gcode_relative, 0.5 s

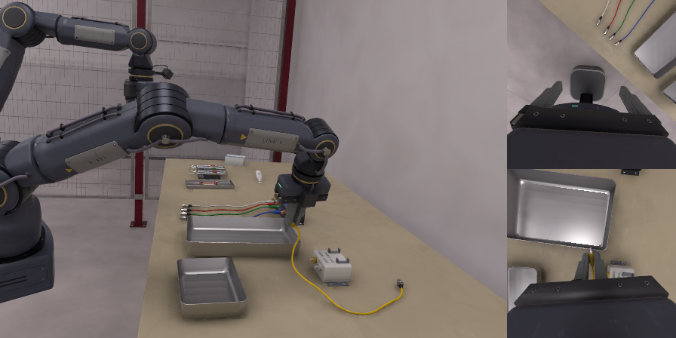R 582 -483 107, 18 34 -92, 92 -40 3, 9. L 445 -17 270, 0 0 -100, 0 -100 0, 110. Camera -131 -1063 434, 68 69 -23, 72 -69 8

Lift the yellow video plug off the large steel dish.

T1 G91 G1 X39.1 Y63.7 Z1.5 A1.5 B3.1 C-25.9 S0.3
T2 G91 G1 X0.0 Y-0.1 Z-0.4
